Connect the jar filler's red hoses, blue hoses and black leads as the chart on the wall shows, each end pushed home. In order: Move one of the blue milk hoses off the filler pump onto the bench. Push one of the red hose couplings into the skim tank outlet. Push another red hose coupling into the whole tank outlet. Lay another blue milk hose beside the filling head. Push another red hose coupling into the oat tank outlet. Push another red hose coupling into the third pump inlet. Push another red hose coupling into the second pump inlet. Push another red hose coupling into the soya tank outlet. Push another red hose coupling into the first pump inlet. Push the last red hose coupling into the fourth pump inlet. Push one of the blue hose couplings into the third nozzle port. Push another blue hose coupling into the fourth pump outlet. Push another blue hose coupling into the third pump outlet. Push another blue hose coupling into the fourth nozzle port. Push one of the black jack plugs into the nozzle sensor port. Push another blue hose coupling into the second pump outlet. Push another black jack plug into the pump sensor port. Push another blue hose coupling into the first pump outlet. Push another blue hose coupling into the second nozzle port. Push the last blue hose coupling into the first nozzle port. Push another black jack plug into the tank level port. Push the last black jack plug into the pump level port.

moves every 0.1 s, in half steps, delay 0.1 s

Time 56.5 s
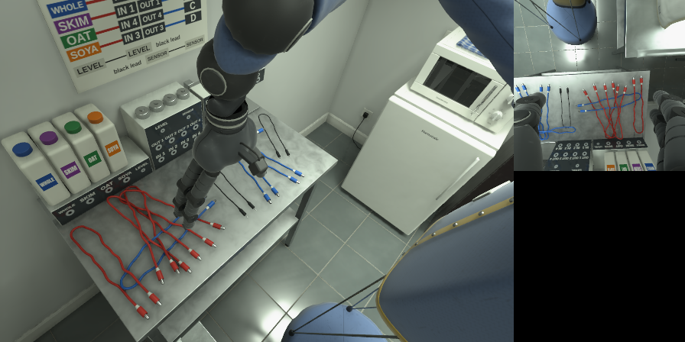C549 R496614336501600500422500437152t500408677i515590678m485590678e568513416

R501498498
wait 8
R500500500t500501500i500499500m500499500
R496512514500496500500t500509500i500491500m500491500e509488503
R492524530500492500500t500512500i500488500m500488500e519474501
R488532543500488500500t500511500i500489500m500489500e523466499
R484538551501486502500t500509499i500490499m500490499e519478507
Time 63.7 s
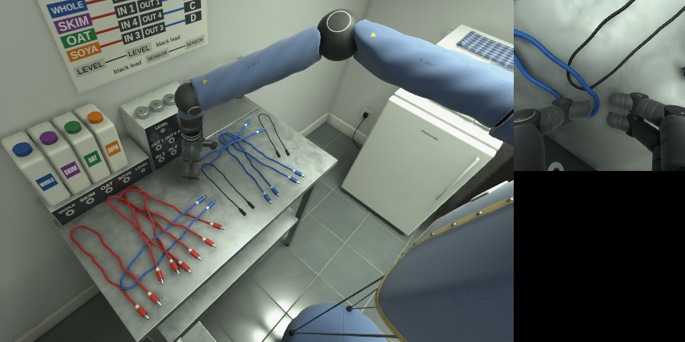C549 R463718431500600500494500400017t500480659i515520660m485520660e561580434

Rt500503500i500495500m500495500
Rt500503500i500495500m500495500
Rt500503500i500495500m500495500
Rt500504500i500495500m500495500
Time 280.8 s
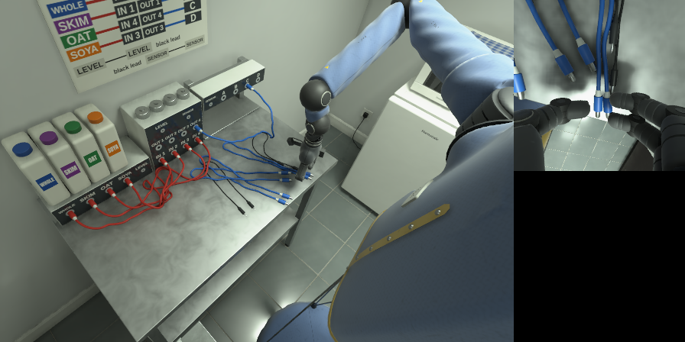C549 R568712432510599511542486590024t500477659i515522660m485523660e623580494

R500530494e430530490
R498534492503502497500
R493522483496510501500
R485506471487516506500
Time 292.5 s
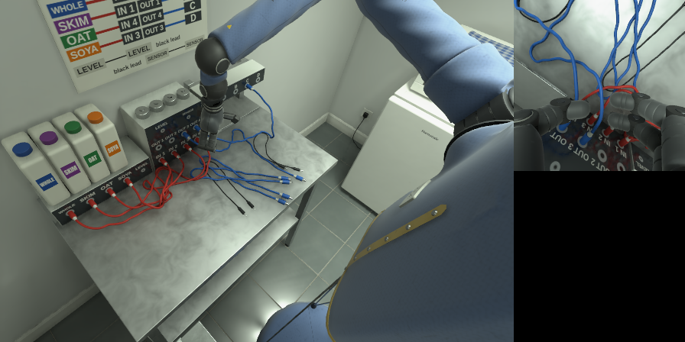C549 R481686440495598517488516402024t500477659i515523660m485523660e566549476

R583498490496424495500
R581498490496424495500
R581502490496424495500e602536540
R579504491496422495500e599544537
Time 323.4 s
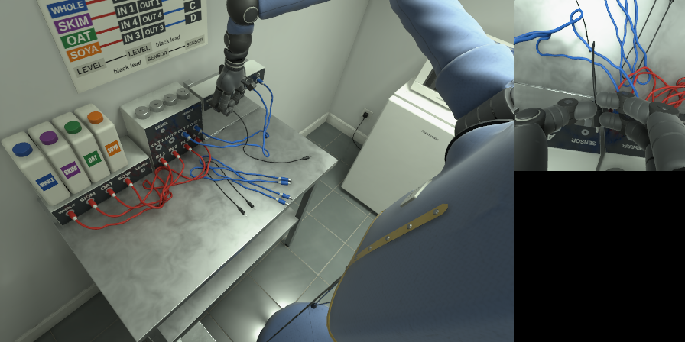C549 R491667461493600504439499421000t500485659i515504660m485511661e596550487

R469524530498518494500
R481512514499512498500
R496502501
hold
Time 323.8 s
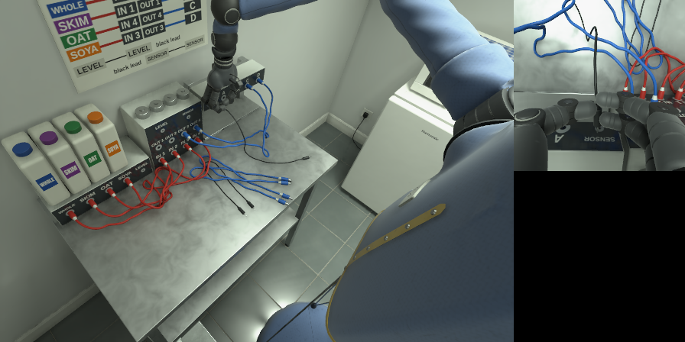C549 R485672470498600502427500432000t500485659i515504660m485511661e589552486

hold
hold
R494506500
R492516500500498500500
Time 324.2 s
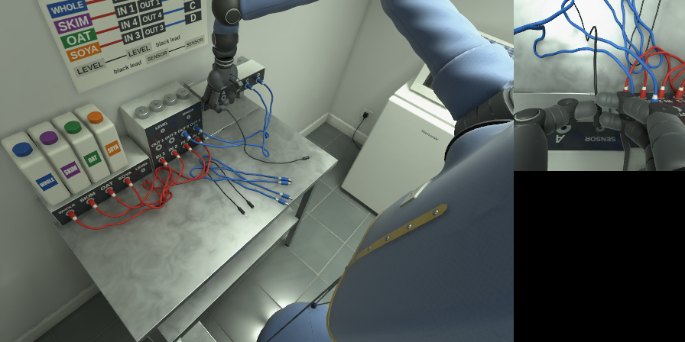C549 R485672469497600503427500432000t500485659i515504660m485511661e589552486

R492518500
R492516500
R494510502
R496506501
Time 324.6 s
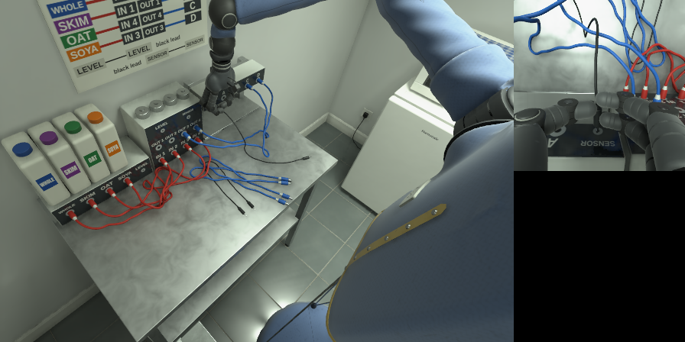C549 R483676470498600502427500431000t500485659i515504660m485511661e587555486

R496502499501498502500
R496502499
R496500501
R496496501
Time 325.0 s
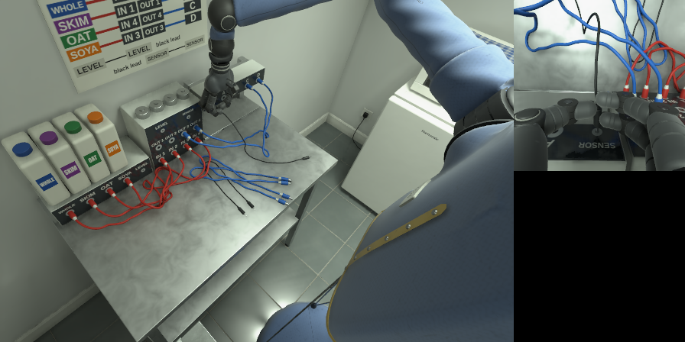C549 R482678471497600502428499431000t500485659i515504660m485511661e586556486

R498494501
hold
R499496498
hold
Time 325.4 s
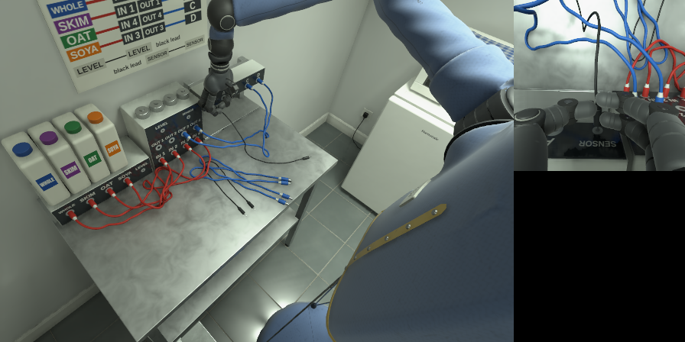C549 R482678472497600502428499431000t500485659i515504660m485511661e586556486

Rt500509495i500495497m500492496
R496496501t500513492i500491495m500489494
R493496504t500516490i500489493m500486492
R490496507
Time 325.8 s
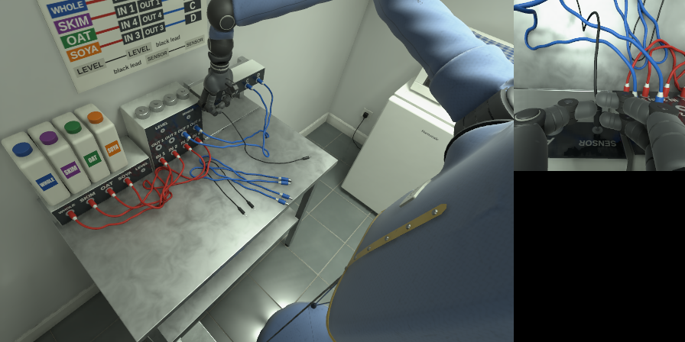C549 R481678472497600502428499431000t500485659i515504660m485512661e586556486

R490496507
R490496507i500490494e488496495
R490496509t500515490e488496495
R492496507e489504497
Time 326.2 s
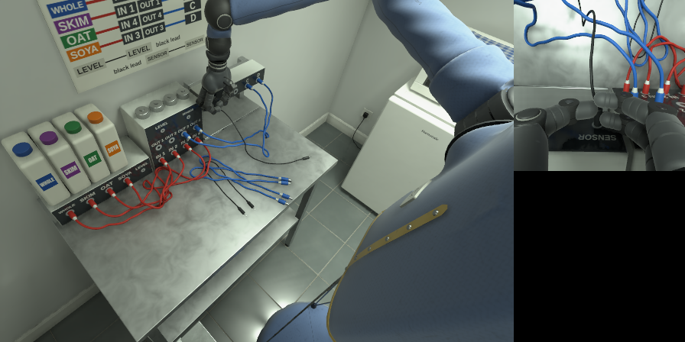C549 R480678473497600502428500430000t500486659i515502658m485512661e584555485

hold
hold
hold
hold
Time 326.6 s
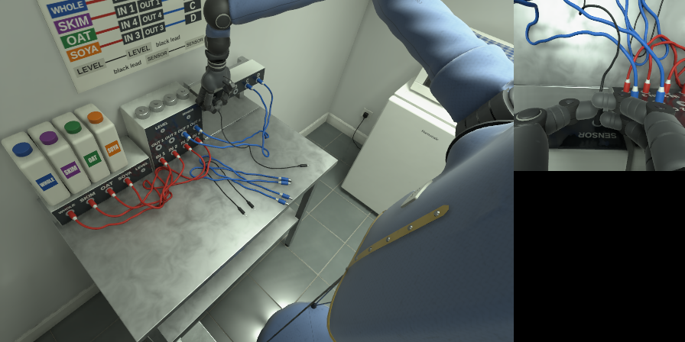C549 R480678474497600502428500430000t500487659i515499657m485512662e583555485

hold
hold
hold
hold
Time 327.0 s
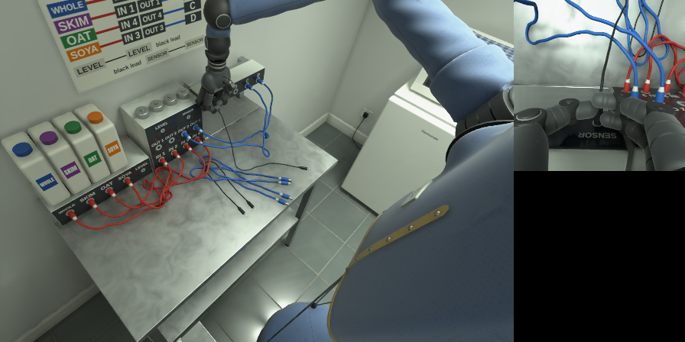C549 R480678474497600503428500430000t500486659i515499657m485512662e583555485

hold
hold
hold
R498496501t500515490i500494497
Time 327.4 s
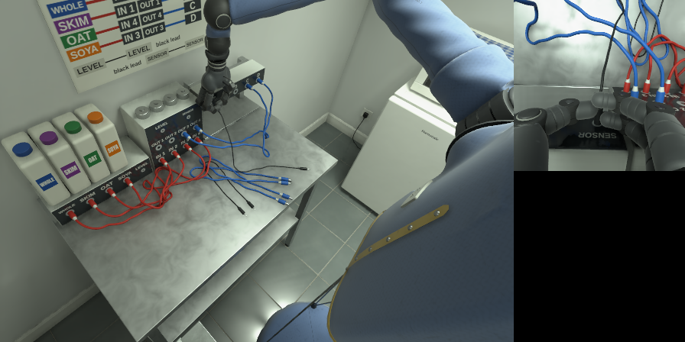C549 R480678474497600503428500430000t500486659i515499657m485512662e583555485

R499496498t500509494i500501499m500491494
Rt500498498i500514502m500502497
R499496498t500490500i500522503m500509498
Rt500488502i500522504m500510499
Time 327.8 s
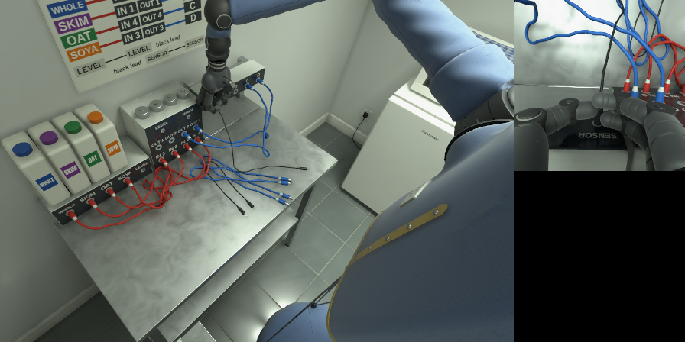C549 R480678474497600503428500430000t500487659i515501656m485513661e584555485

Rt500491501i500520504
Ri500510502
R503494495i500502500
R508476491t500500499i500498500
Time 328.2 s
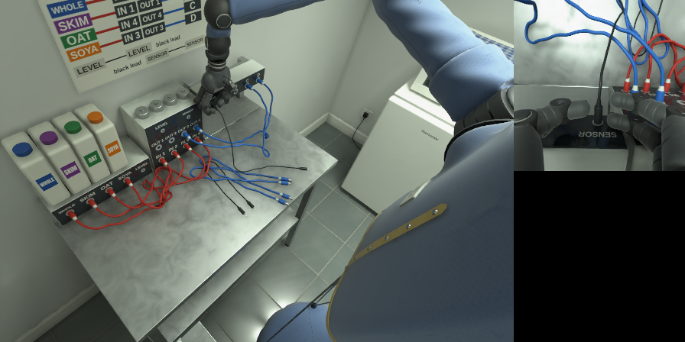C549 R479678474497600503428499431025t500476659i515524660m485522660e584555485

R516458483t500501500
R533454465501490498500
R551462453501476498500m500499500
R551484455500454500500e538488507
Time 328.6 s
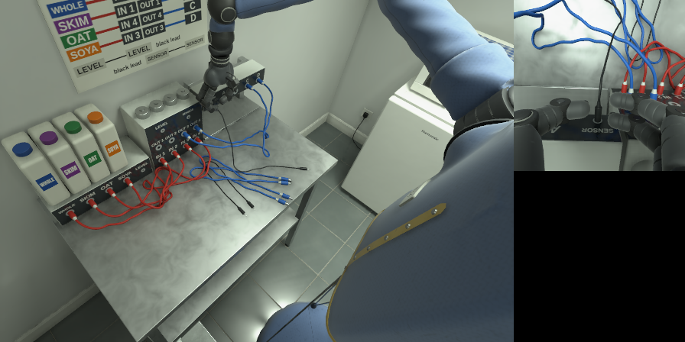C549 R483671470497600503430500428024t500476659i515522660m485523660e588552486

R547506463499434498500e529494506
R542516466499424498500e525498505
R540516467499424498500e525500505
R540514467499426498500e525498505
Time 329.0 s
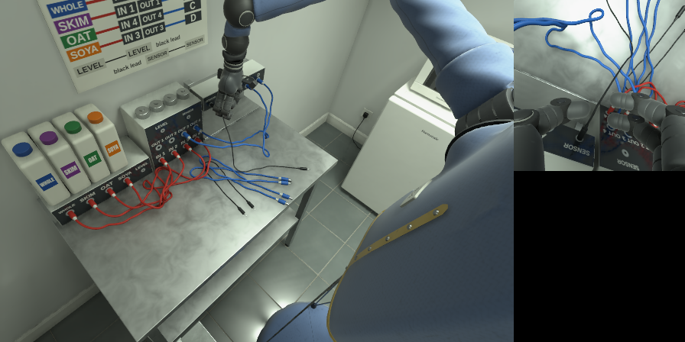C549 R494671462496600502469500405023t500477659i515522660m485522660e596549487

R542512466499424498500
R542514466499424498500
R542516466501424498500e518502505
R540516467502424499500e515498502
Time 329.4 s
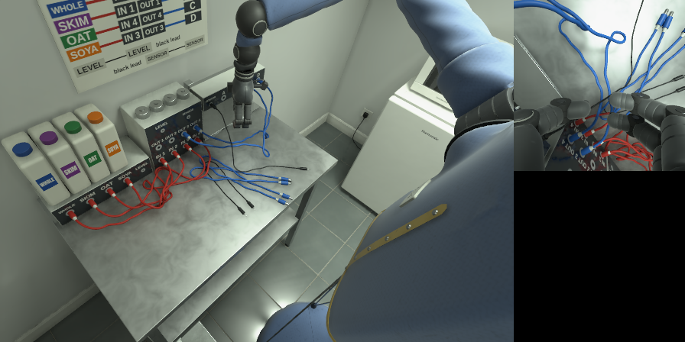C549 R503675455497600499526500404023t500477659i515522660m485522660e601548488

R540516467500424500500e515500502
R540516467499424498500e516502504
R543518468501424498500e511502503
R542520466502424499500e511504503
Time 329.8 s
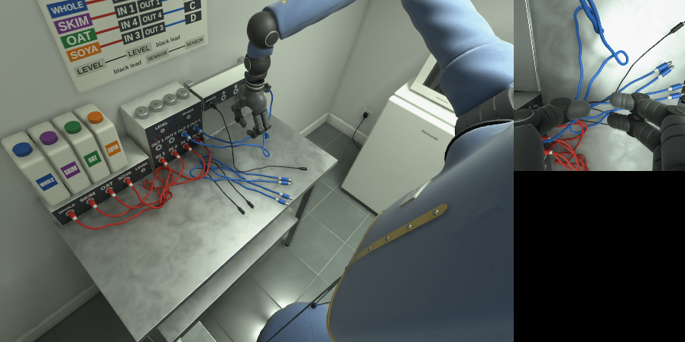C549 R512679448498600498575500434023t500477659i515522660m485522660e604547488

R540522467500424500500e511506503
R540526467500424500500e520534511
R542528466502424499500e519550513
R542530466502424499500e513532509
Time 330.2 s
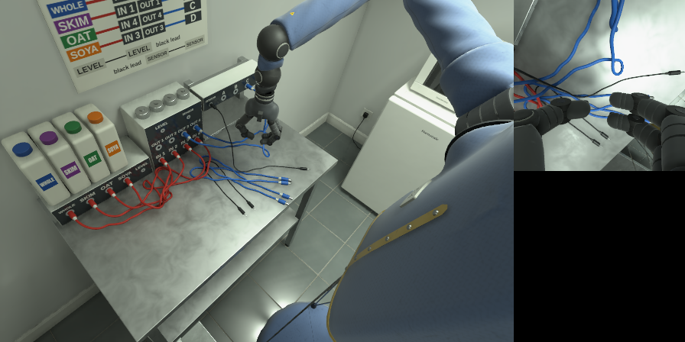C549 R521685442500600498599500487023t500477659i515522660m485522660e606550489

R540532467502424499500e506518505
R540534467502424499500e506520505
R540536465500426500500e506520505
R542538466500426500500e506522505
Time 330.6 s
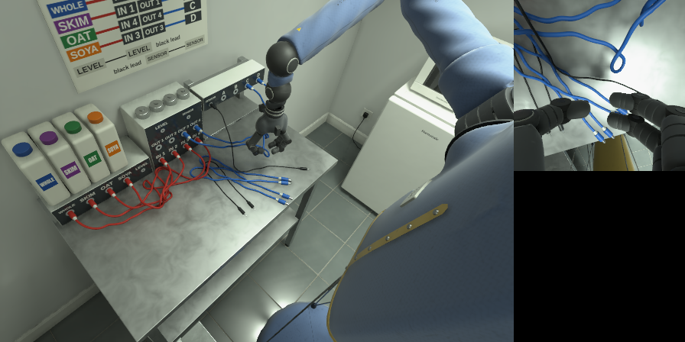C549 R530692435501600499589500545023t500477659i515522660m485522660e607555490

R543538468502424501500e506524505
R542538466502424501500e504524505
R540536467500426500500e508532506
R537534470500432500500e526558511
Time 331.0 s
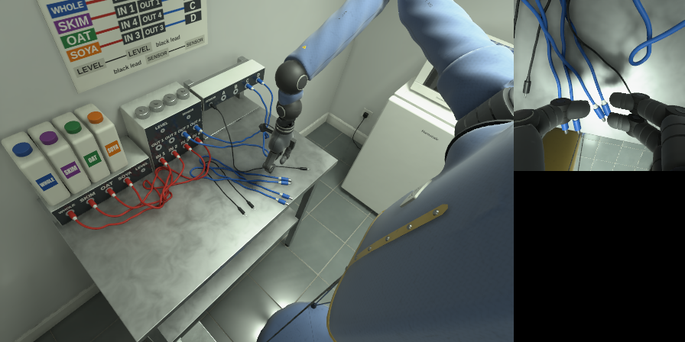C549 R539701428500600500550500587023t500477659i515522660m485522660e606559491

R534532473500440500500e544588514
R524520482501456502500e538564509
R517514487501470502500
R507506489500484500500
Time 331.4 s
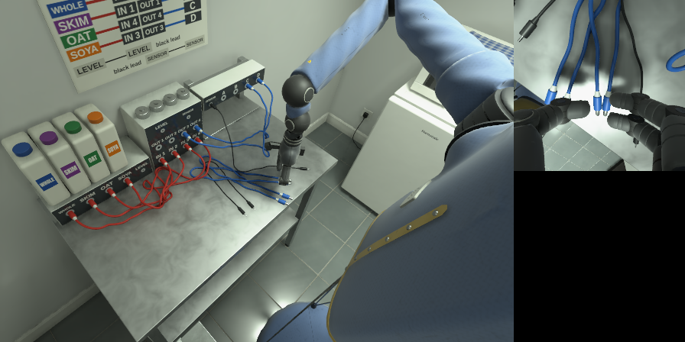C549 R546708423500600500507500600023t500477659i515522660m485522660e611572493

hold
hold
hold
R502504512493506498500
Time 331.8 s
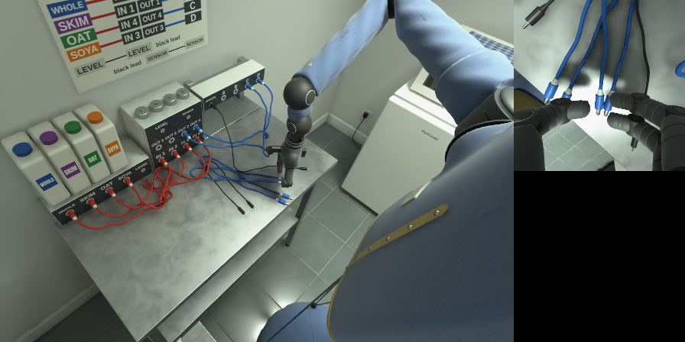C549 R547709422500600500500500600023t500477659i515522660m485522660e611573493

R501512525484510494500
R502518533479512494500
R501520531479514494500
R501530518
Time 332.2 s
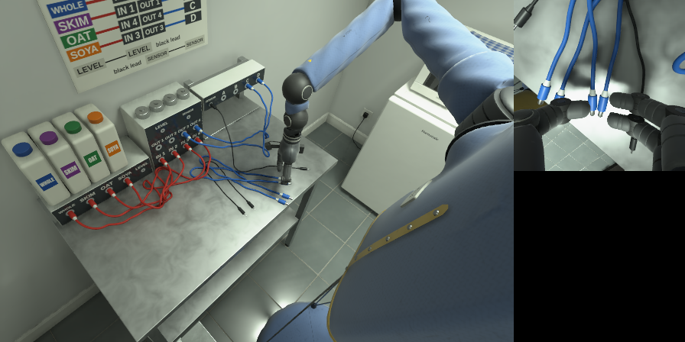C549 R547712427503599490506510599023t500477659i515522660m485522660e619575494

R500536506
R498522509504492499500
R503506522508486500500
R504498528513482500500
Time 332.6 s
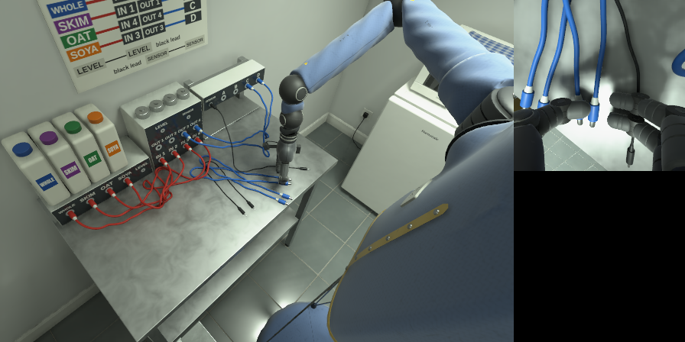C549 R547719430505599485508515599023t500477658i515522660m485522660e621579494

R504496528517482501500e483488499
R500498529517488501500e479486498
R498498528515494500500e489494499
R501492523510498499500e504496501
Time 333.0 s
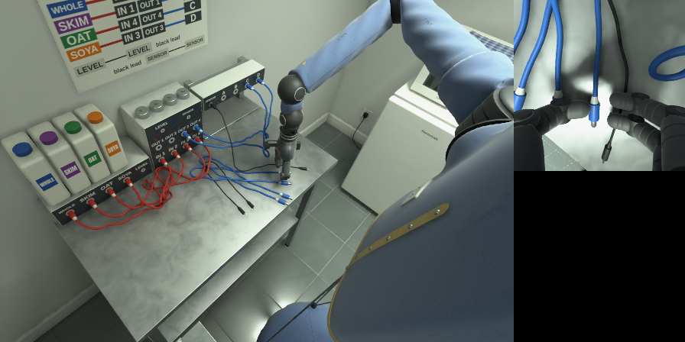C549 R548719438506600496496504600023t500477659i515522660m485522660e618576494

R500482515e513490500
R500468487501500502500e508486500
R501460456501502504500e502490499
R497460434502506506500e487488500
